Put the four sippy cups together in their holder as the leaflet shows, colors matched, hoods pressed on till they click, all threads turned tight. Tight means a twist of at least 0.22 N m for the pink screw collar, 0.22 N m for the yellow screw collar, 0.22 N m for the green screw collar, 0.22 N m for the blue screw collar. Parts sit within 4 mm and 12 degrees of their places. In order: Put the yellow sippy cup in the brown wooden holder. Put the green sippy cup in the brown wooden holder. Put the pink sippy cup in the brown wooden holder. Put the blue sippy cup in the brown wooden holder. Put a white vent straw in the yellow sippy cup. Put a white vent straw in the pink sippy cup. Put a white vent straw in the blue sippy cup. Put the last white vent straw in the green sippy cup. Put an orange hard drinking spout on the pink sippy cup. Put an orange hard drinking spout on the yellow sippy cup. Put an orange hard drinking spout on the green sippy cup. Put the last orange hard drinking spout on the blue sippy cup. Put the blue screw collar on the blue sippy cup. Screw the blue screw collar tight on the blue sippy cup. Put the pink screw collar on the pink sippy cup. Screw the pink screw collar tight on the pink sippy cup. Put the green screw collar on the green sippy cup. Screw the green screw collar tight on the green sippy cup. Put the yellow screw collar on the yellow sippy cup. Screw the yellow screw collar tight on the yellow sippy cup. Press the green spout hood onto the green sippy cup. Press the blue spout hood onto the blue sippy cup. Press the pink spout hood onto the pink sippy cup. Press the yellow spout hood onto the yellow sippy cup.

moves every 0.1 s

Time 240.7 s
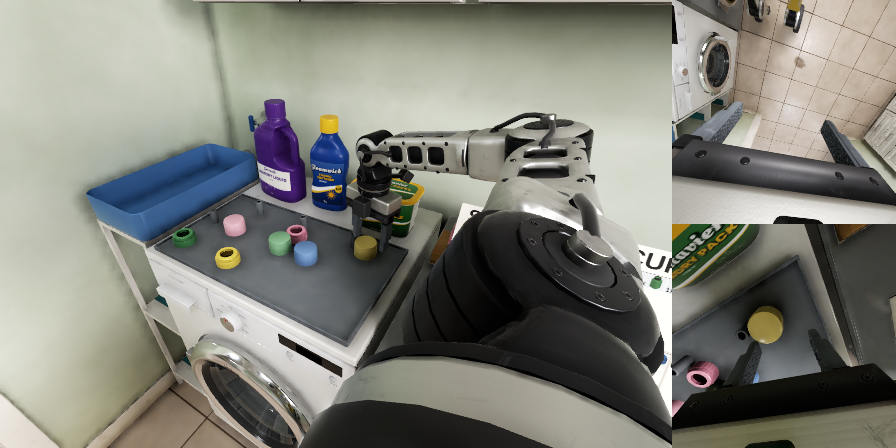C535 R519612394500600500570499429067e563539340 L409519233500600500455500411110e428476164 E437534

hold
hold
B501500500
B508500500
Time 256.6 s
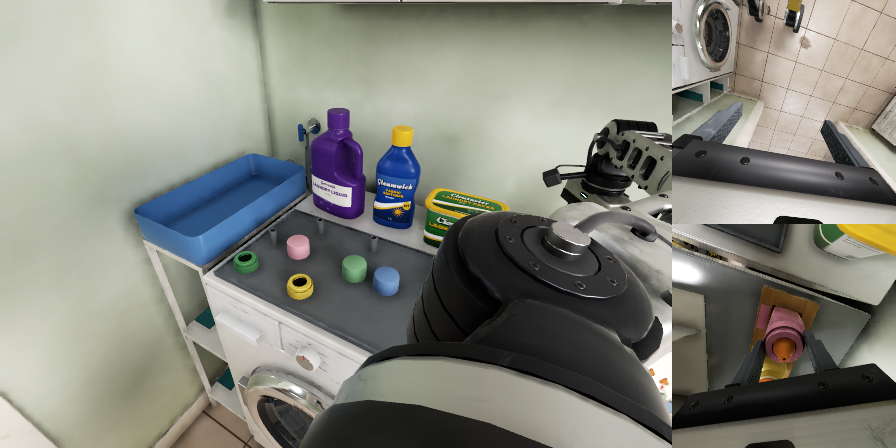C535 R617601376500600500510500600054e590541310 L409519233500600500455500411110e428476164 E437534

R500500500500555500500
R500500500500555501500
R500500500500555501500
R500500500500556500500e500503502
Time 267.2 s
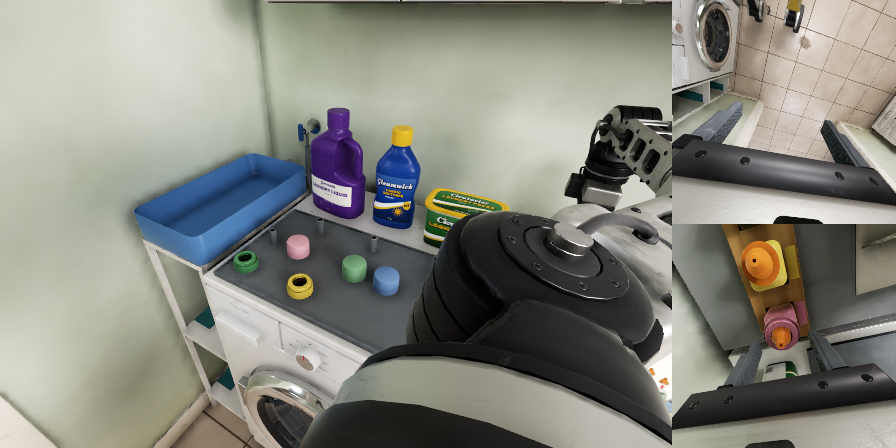C535 R615595376500600500450500413066e590541309 L409519233500600500455500411110e428476165 E437534

R461488503500484500500
R456495504500482500500e502502495
R454499504500481500500e500506500
R454500504500481501500
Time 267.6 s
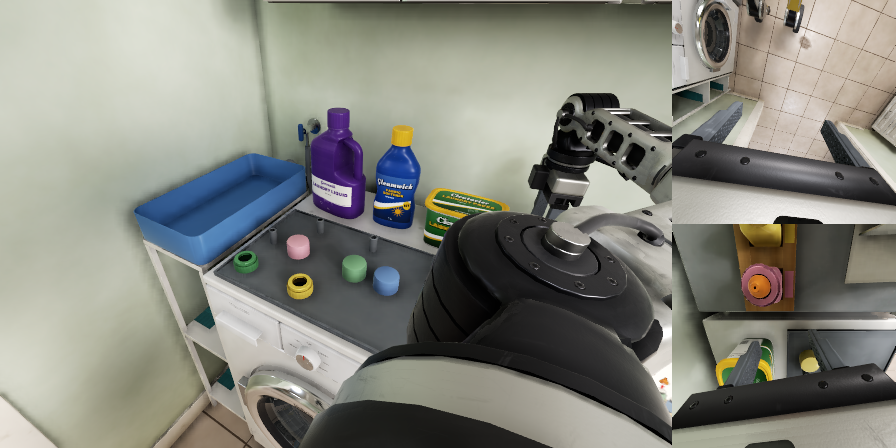C535 R597592378501600500474500403066e592541306 L409519233500600500455500411110e428476165 E437534

R454500504500482501500
R454501504500482501500
R454503504500481500500
R454504504500481500500e494504512
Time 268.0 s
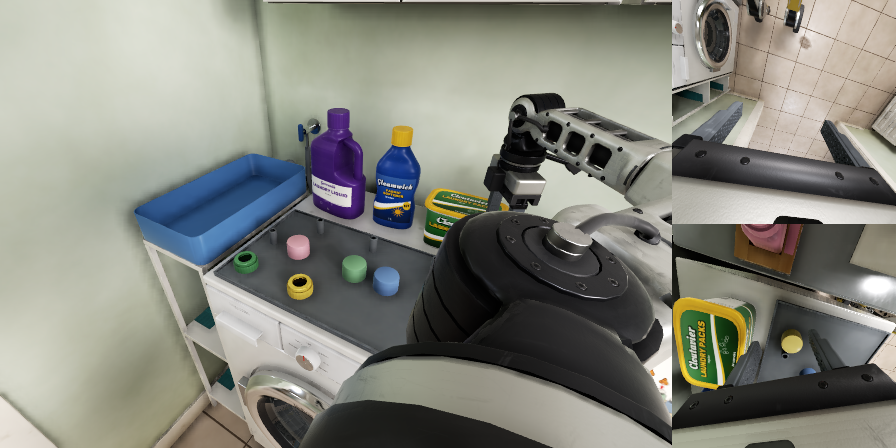C535 R577592380501600501502501400066e590541309 L409519233500600500455500411110e428476164 E437534

R454506504499481500500
R454507504499481501500
R454507504500482501500
R454508504500482500500e488501519
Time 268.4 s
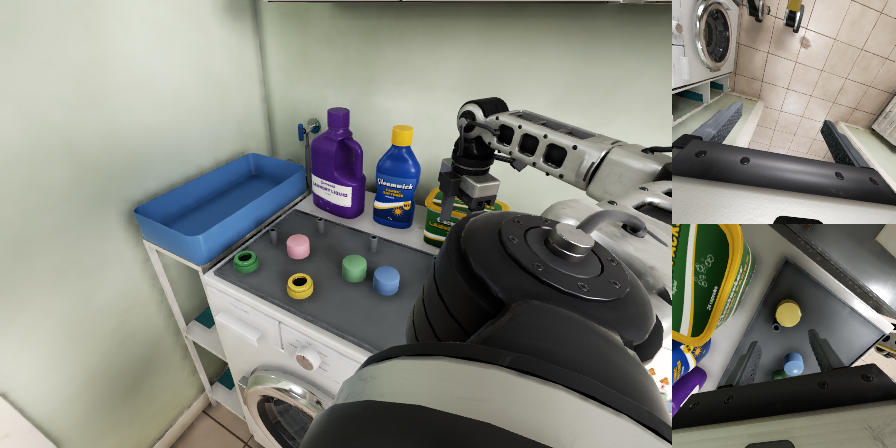C535 R560594381501600500526500403066e587541315 L409518233500600500455500411110e428476164 E437534

R454508504500481500500e486501521
R454508504500481501500e485499521
R454508504500482501500e483497522
R454507504500482500500e480496524
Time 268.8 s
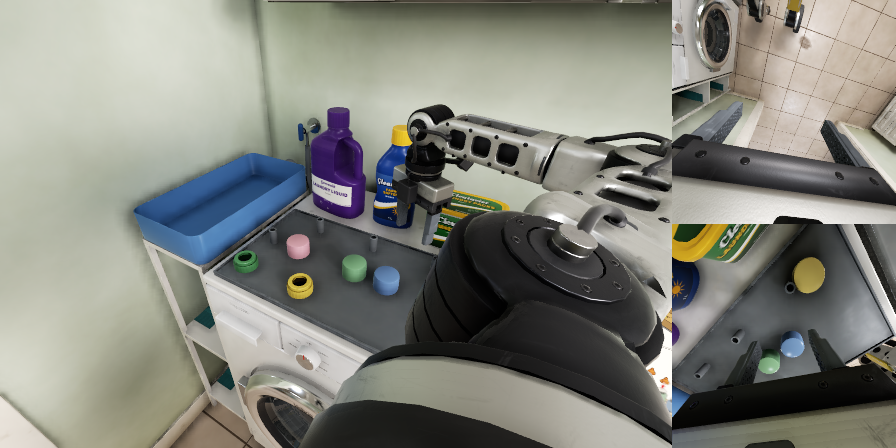C535 R540598383500600500552500414066e580541325 L409518233500600500455500411110e428476165 E437534

R454507504500481500500e478498523
R454508504500481500500
R454508505501481501500
R455509504500482500500
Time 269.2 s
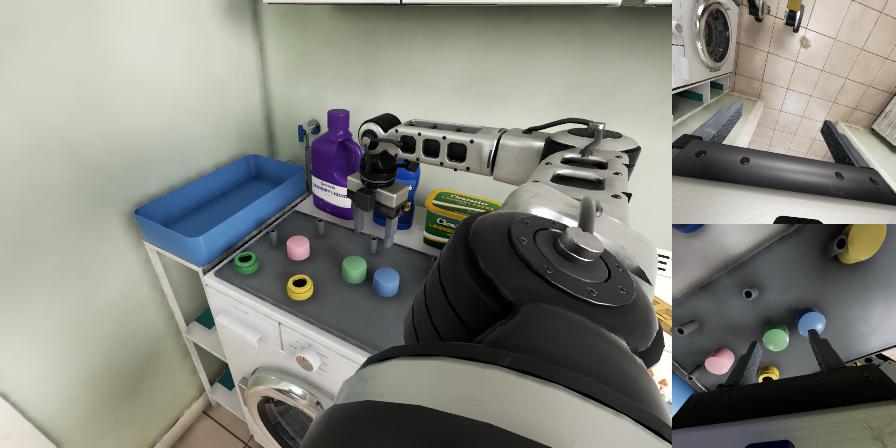C535 R520602384501600500574500432066e569539335 L409519233500600500455500411110e428477164 E437534

R455508504500482500500
R454507504500481501500
R454507503500481501500
R454508504500482500500
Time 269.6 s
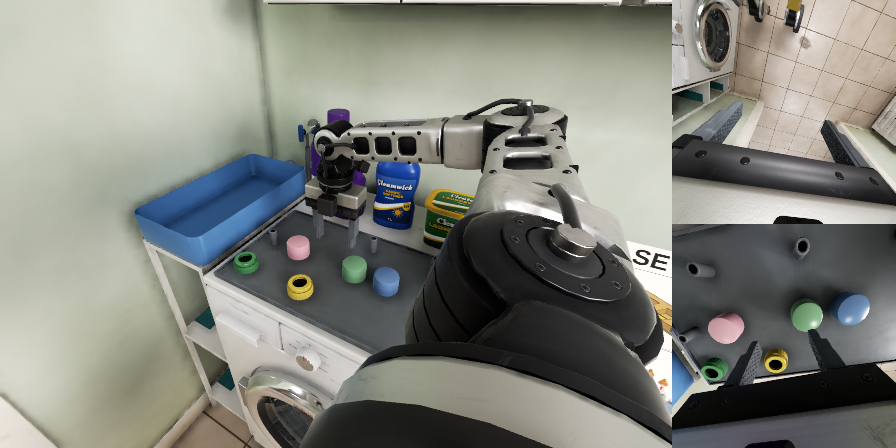C535 R497606386500600500591500458066e554536345 L409519233500600500455500411110e428477164 E437534

R454508504500482500500
R454508504500481500500
R455508504501481501500
R454507504501482501500
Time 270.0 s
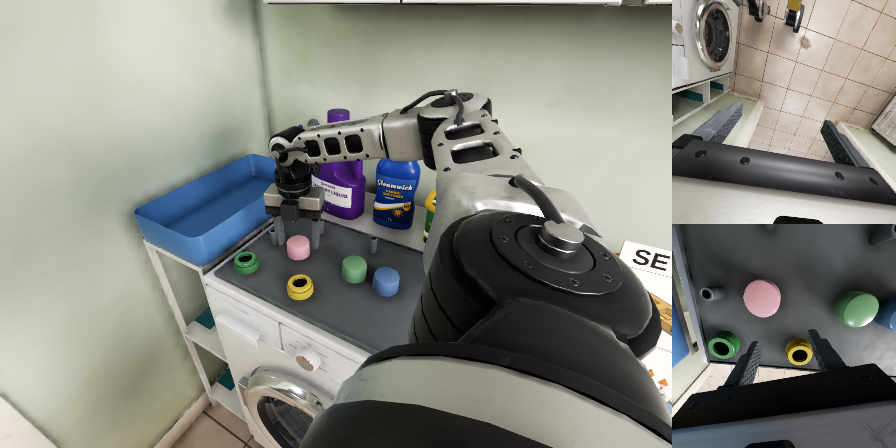C535 R480609388501600500598499482066e536535350 L409519233500600500455500411110e428476164 E437534

R454507504500482500500
R454508504500481500500
R456508504501482501500
R459507504501483501500
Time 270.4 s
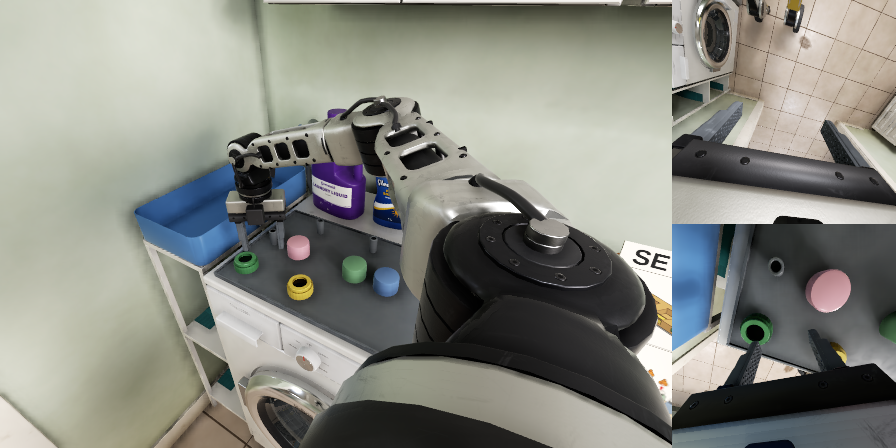C535 R460612389500600500600500509066e515537351 L409519233500600500455500411110e428476164 E437534

R469505503500487500500
R480503501500492500500
R490501501
R496500501501499500500
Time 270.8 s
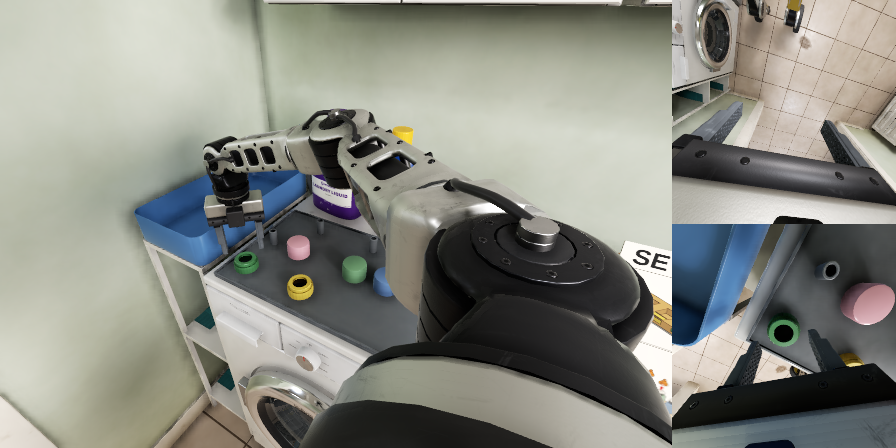C535 R449614390500600500597500526066e504540349 L409519233500600500455500411110e428476164 E437534

hold
hold
R500500500500500501500
hold
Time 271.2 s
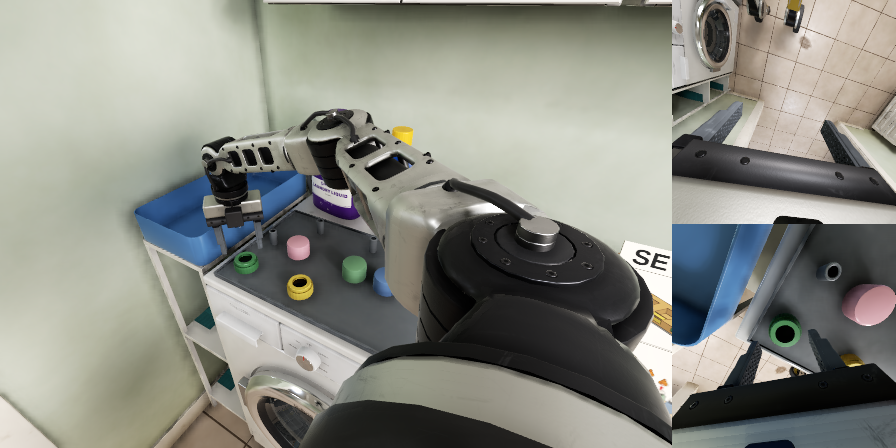C535 R448614390500600500596500526066e504540349 L409519233500600500455500411110e428477164 E437534

hold
hold
R501511500
R501522500500500499500
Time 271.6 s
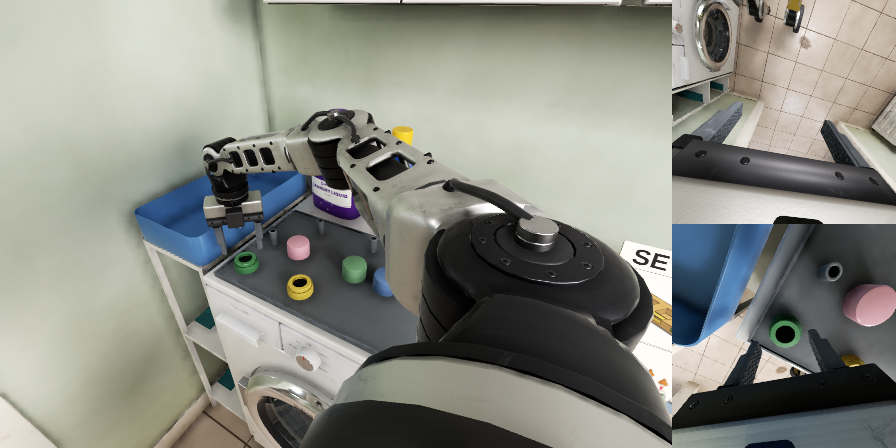C535 R448615390499600500596500526066e504540349 L409519233500600500455500411110e428476164 E437534

R501525500
R501521500
R501512500
hold
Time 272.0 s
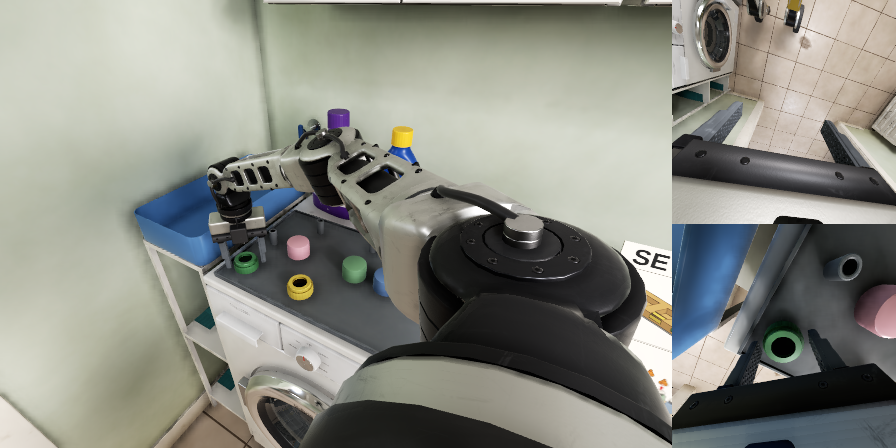C535 R449625390501600500596499526066e501545347 L409519233500600500455500411110e428477164 E437534

R500500500
hold
R500500500500500500474
hold
hold
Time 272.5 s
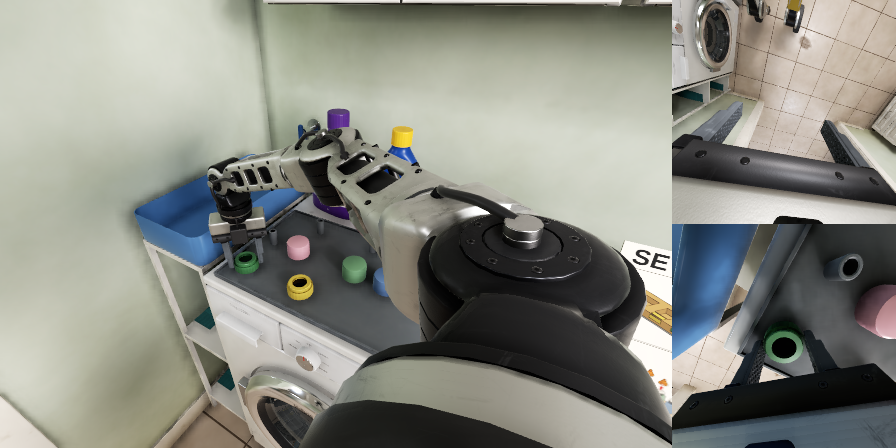C535 R449625390500600500596500526054e501545347 L409519233500600500455500411110e428477164 E437534

hold
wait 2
R503488499500499500500
R509477499500498501500
R525475497500496501500e537478511
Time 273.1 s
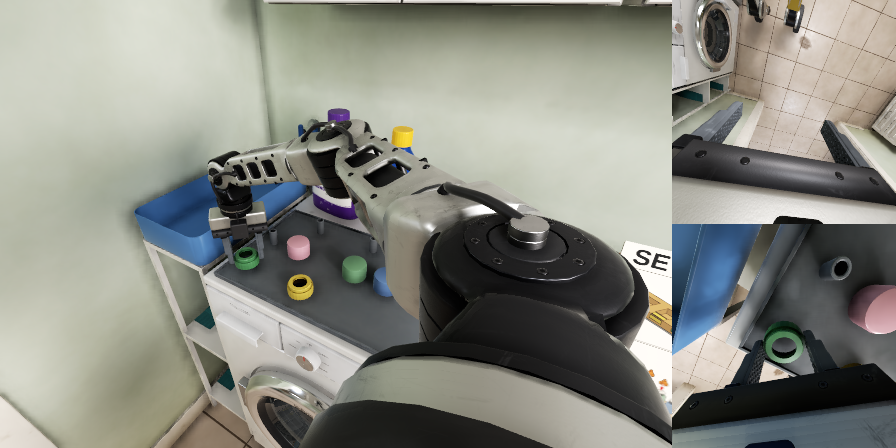C535 R450620390500600501596500528054e505542349 L409519233500600500455500411110e428477164 E437534

R540480494499493500500
R550485492499490499500
R553488492500489500500
R554489492500489500500
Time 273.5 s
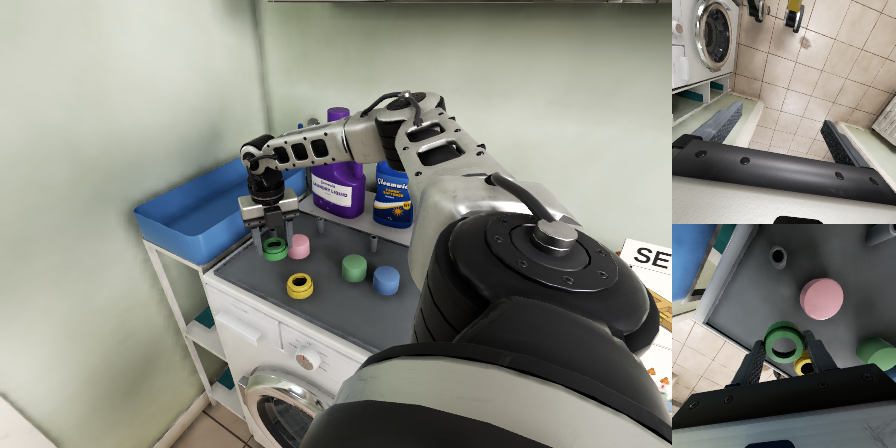C535 R470612387500600501592500540054e529535351 L409518233500600500455500411110e428476165 E437534

R554489492499489500500
R554490492499490499500
R553491493500490499500
R553491493500489500500
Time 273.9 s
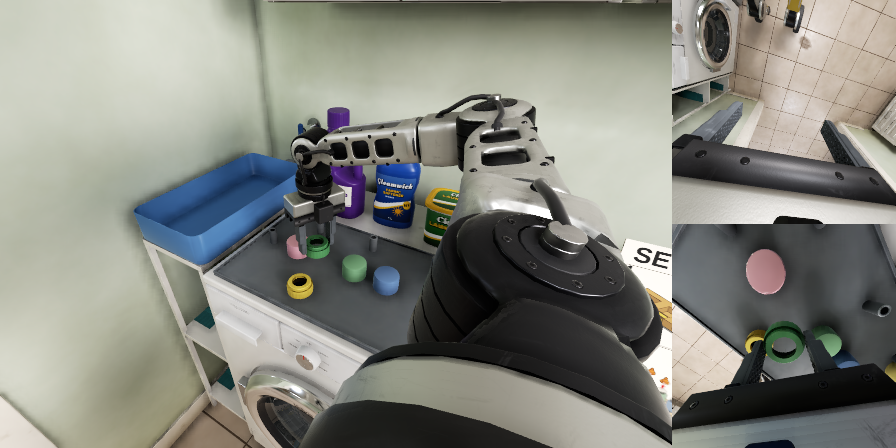C535 R490608384500600500585500552054e552536346 L409518233500600500455500411110e428476165 E437534

R553491492499489500500
R554491492499490499500
R554491492500490499500e539508471
R553491492500489500500e536510469
